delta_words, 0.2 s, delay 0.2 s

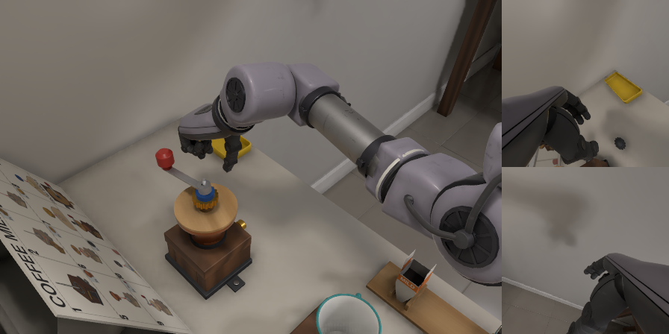R 562 285 1010, 0 100 0, -52 0 85, 96, tips 15 -12 123, 26 105 124, 5 106 125, -16 106 122, -40 102 103. L -49 549 577, 0 100 0, 72 0 -69, 38, tips 15 -20 124, 23 -73 125, 5 -73 125, -11 -40 66, -27 -38 59. Base. Camera 1455, 1 70 71, 100 -2 0

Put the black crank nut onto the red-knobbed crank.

R tipaway 0 L right 14 down 81 away 9 ccw 14 open 1t500500501i500500500m500500500r500500500l500500500 B500500500
